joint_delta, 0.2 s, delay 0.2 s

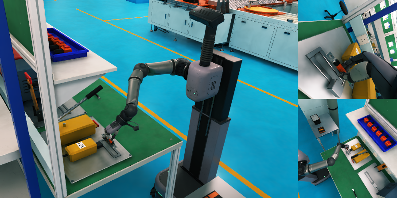R joints 95 18 61 72 55 57 -109, 650 -68 69, 7 -23 -97, 100 -2 8, 10, tips 12 27 105, 20 49 106, 6 50 105, -8 36 47. Torso joints 767. Camera 1218 910 956, -56 -67 -49, -79 61 7

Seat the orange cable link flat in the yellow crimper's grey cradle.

R487482499472498491499490t502514495i499493498m500495498r500501500
